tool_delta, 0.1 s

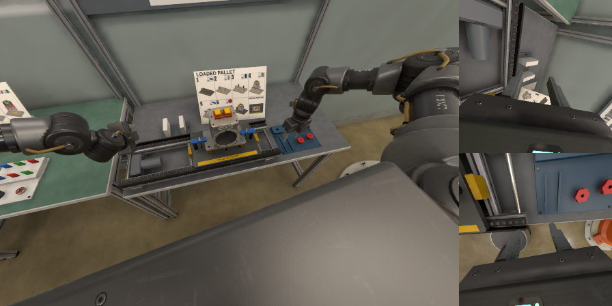R 294 590 469, -2 100 -2, 93 3 37, 55. L -393 489 406, -18 64 74, -15 -77 63, 50. Base. Camera 741, 0 84 54, 100 0 0

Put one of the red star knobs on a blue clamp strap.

R506551513499501520500 L500500500 B500500500
